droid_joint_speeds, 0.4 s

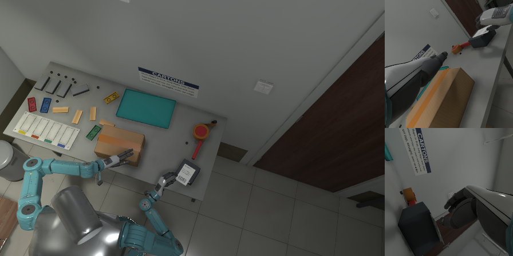R joints -1 39 -35 123 -76 -79 65, 446 -351 108, 58 -71 -39, 59 4 81, 24, tips 15 27 124, 21 66 125, 4 67 125. L joints 69 31 -78 124 25 -62 52, 462 -22 129, 23 -21 -95, -70 64 -31, 30, tips 56 -104 74, 27 -143 97, 5 -154 102. Torso joints 259. Base. Camera 40 -394 1758, 41 0 -91, 17 -98 8

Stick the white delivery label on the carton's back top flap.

[-0.14, -0.28, 0.14, -0.02, 0.02, -0.37, 0.07, 0.75, 0.000, 0.000, 0.000, 0.000, 0.000, 0.000, 0.000, 0.000, 0.000, 0.00, 0.00, 0.00, 0.00, 0.00, 0.00, 0.00, 0.69, 0.000, 0.000, 0.000, 0.000, 0.000, 0.000, 0.000, 0.000, 0.000, 0.000, 0.000, 0.000, 0.000]
